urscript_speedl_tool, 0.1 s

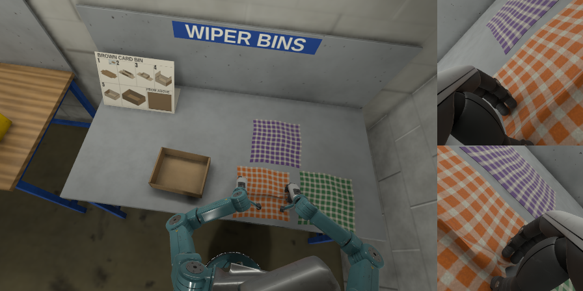R 400 1143 293, 0 100 0, 12 0 99, 30, tips 15 26 124, 21 71 125, 4 72 125. L 163 1142 320, 0 100 1, -12 1 -99, 49, tips 15 -14 124, 21 -78 126, 4 -77 125. Base. Camera 1978, 4 90 44, 100 -5 0

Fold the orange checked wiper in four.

speedl(in_tool([0.000, 0.000, 0.000, 0.00, 0.00, 0.00]), a=5) # right
rq_move(159) # right
set_thumb([0.000, -0.021, 0.000]) # right
set_index([0.000, 0.020, -0.001]) # right
set_middle([0.000, 0.009, 0.001]) # right
speedl(in_tool([0.001, -0.003, -0.004, 0.00, 0.00, 0.00]), a=5) # left
rq_move(172) # left
set_thumb([0.005, -0.086, -0.013]) # left
set_index([0.000, 0.052, -0.009]) # left
set_middle([0.000, 0.028, -0.008]) # left
set_base([0.000, 0.000, 0.00])
